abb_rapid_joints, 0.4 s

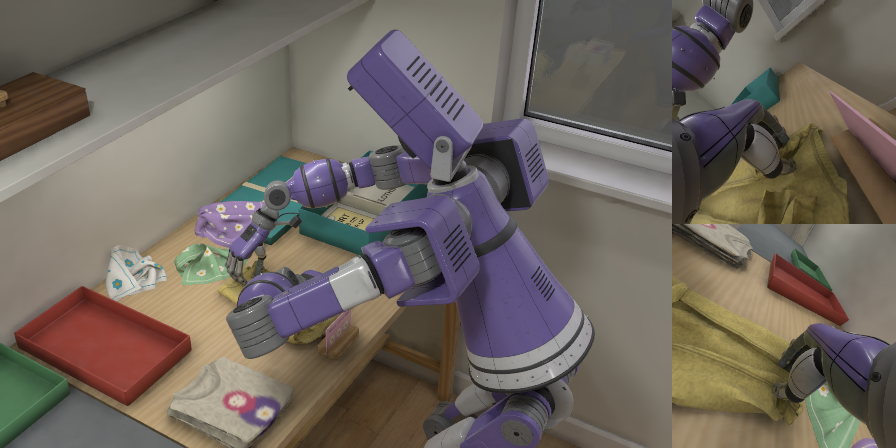R joints 94 16 -84 55 96 -47 -41, 604 14 24, -1 0 -100, 35 94 0, 26, tips 15 26 124, 21 68 125, 4 68 125, -13 68 122. L joints 90 49 -100 110 99 -22 -46, 386 21 26, 2 -27 -96, -8 96 -27, 26, tips 15 -26 124, 21 -67 125, 4 -68 125, -13 -68 121. Torso joints 424. Base. Camera -459 1295 1281, 44 -70 -55, -85 -53 0
T_ROB_R: MoveAbsJ [93.8,15.6,-84.1,55.1,95.9,-46.7,-40.6], vmax, fine, tool0;
T_ROB_R: g_MoveTo 26.5;
T_ROB_R: Set_thumb [15.0,26.2,123.9];
T_ROB_R: Set_index [20.9,67.7,125.1];
T_ROB_R: Set_middle [4.2,67.7,125.0];
T_ROB_R: Set_ring [-12.5,67.8,121.6];
T_ROB_L: MoveAbsJ [89.9,49.2,-99.9,110.4,99.4,-22.3,-46.4], vmax, fine, tool0;
T_ROB_L: g_MoveTo 26.4;
T_ROB_L: Set_thumb [15.0,-26.1,124.2];
T_ROB_L: Set_index [20.7,-67.3,125.2];
T_ROB_L: Set_middle [4.0,-67.7,125.2];
T_ROB_L: Set_ring [-12.5,-68.1,121.4];
Set_torso [424.4];
Set_base [0.0,0.0,0.0];

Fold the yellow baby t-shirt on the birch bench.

T_ROB_R: MoveAbsJ [93.9,14.2,-84.4,54.4,94.8,-46.0,-38.6], vmax, fine, tool0;
T_ROB_R: g_MoveTo 16.1;
T_ROB_R: Set_thumb [16.0,34.2,121.9];
T_ROB_R: Set_index [20.9,63.7,124.1];
T_ROB_R: Set_middle [4.2,66.2,124.5];
T_ROB_R: Set_ring [-12.5,62.8,121.6];
T_ROB_L: MoveAbsJ [95.4,48.0,-104.2,111.8,89.1,-25.3,-33.1], vmax, fine, tool0;
T_ROB_L: g_MoveTo 26.5;
T_ROB_L: Set_thumb [15.0,-25.6,124.0];
T_ROB_L: Set_index [20.7,-68.0,124.8];
T_ROB_L: Set_middle [4.0,-67.5,125.1];
T_ROB_L: Set_ring [-12.4,-67.8,121.7];
Set_base [0.1,0.0,0.0];
